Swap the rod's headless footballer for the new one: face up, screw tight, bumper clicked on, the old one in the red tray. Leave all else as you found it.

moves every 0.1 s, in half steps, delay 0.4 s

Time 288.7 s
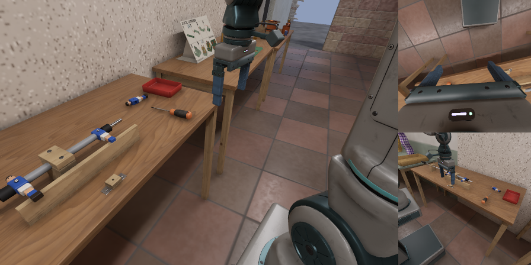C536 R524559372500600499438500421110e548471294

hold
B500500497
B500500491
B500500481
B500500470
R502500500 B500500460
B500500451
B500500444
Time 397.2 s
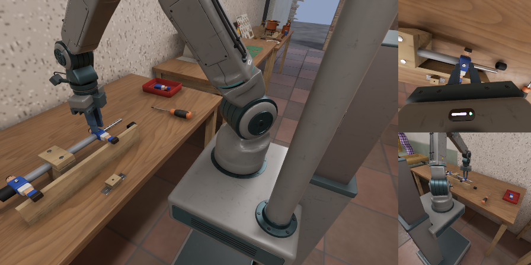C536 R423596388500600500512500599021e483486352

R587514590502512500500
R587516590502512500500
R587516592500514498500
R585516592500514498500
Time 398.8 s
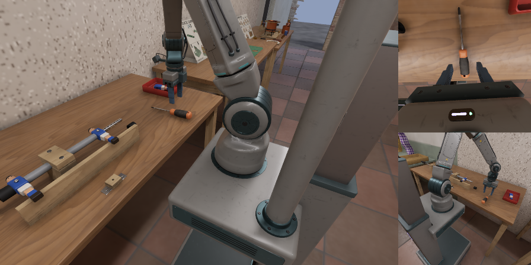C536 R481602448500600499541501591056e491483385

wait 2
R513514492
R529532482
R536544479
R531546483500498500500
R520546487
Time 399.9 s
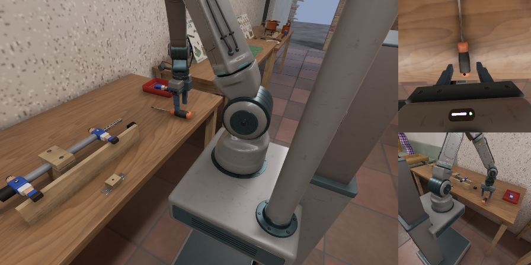C536 R486610444500600500540500591056e491484388

R500508500
hold
hold
R500498500500500500494
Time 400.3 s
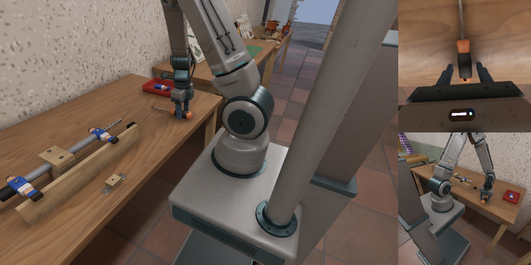C536 R488619443500600500540500592056e488488394

hold
hold
hold
hold
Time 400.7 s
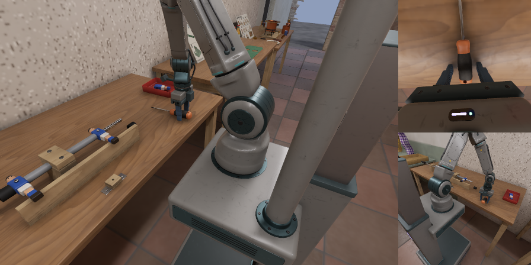C536 R488620443500600500540500592056e488488394

hold
R500500502500500500494
hold
R500500500500500500494
hold
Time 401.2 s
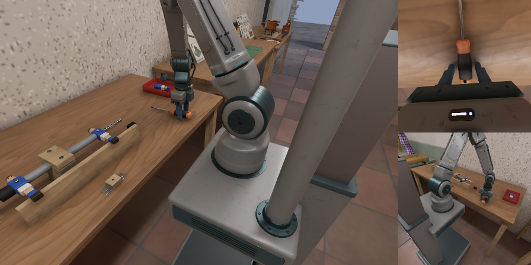C536 R488620443500600500540500592050e488488394

R500500500500500500494
R500500500
R500500500500500500494
hold
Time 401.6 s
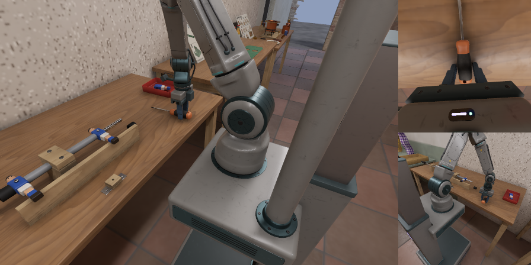C536 R488620443500600500540500592038e488488394

R500500500500500500494
hold
hold
R500472500
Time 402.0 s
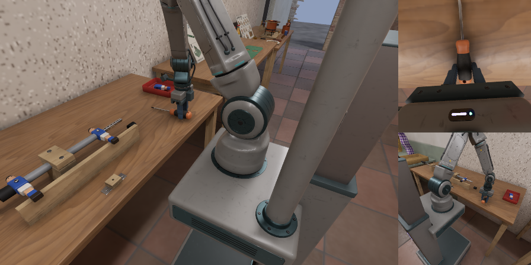C536 R488620443500600500540500592033e488488394

R496440499502496500500
R483414493503478505500
R467404489505456507500
R444400481510432512500
R425404472514416514500
R405424461518408513500
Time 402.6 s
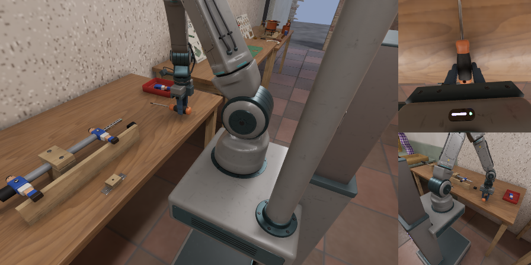C536 R487612443499600501538500593033e490485390

R389446456522406512500
R378466453525406510500
R376474448527408510500
R376478448531408509500
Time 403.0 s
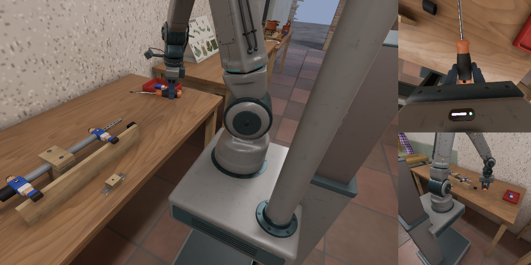C536 R475592438489599506488492599033e507475377

R378478449535410508500
R378480449538410504500
R376480448540412502500
R377478446542414501500
